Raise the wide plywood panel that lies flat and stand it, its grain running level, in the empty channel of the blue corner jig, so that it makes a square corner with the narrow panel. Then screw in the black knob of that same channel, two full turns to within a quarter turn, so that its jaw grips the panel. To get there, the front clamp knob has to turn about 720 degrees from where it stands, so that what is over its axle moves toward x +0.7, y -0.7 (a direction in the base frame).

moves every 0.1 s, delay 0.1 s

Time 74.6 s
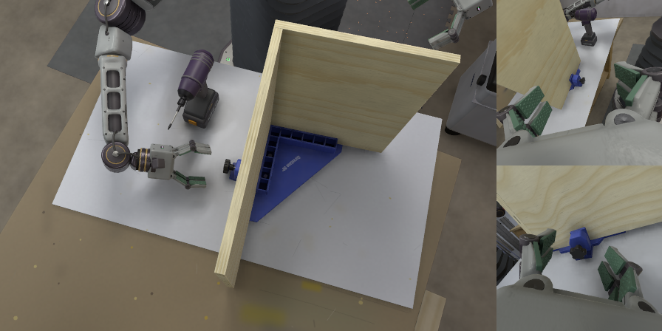C572 R469776339596527498482557420085e413744441 L605718410423559475472503596112e670739507

R477467494487499503500
R481473495489500503500
R488482498493500502500
R493489500496500501500
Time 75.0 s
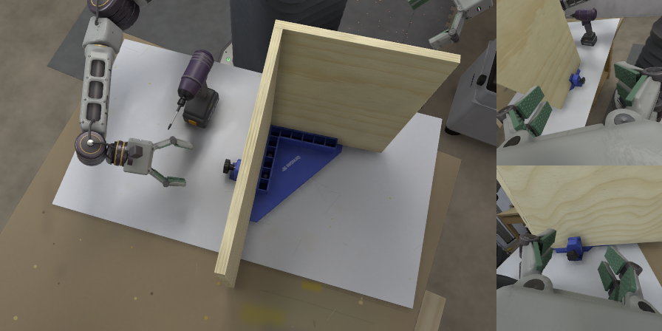C572 R460763336595530493481540411085e411741441 L605718409423559475472503596112e670739507

R497495501498500500500
hold
hold
hold
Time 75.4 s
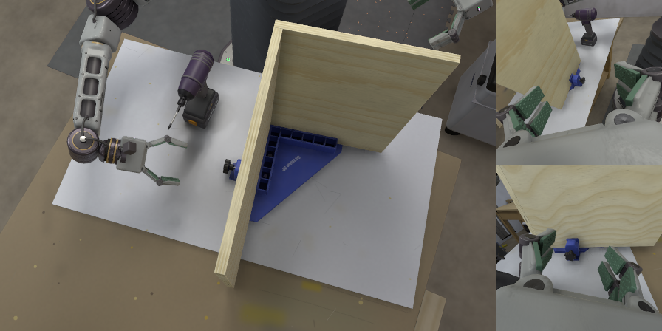C572 R458761336595530492481538410085e411740441 L605718410423559475472503596112e670739507

hold
hold
hold
hold
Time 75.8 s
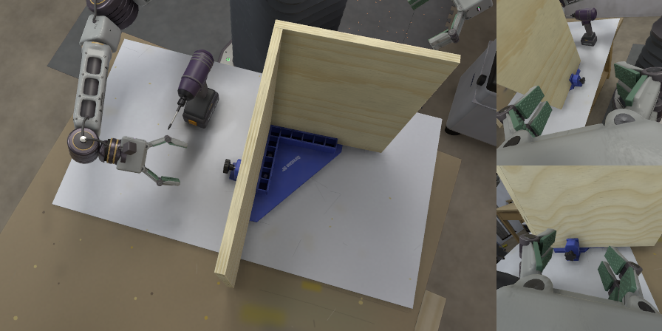C572 R458761336595530492481538410085e411740441 L605718410423559475472503596112e670739507

hold
hold
hold
hold
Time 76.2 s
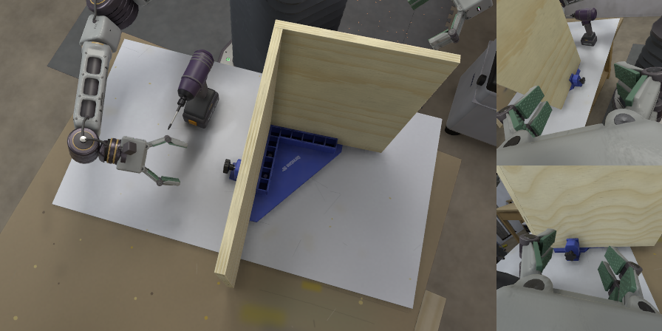C572 R458762336595530492481538410085e411740441 L605718410423559475472503596112e670739507

done
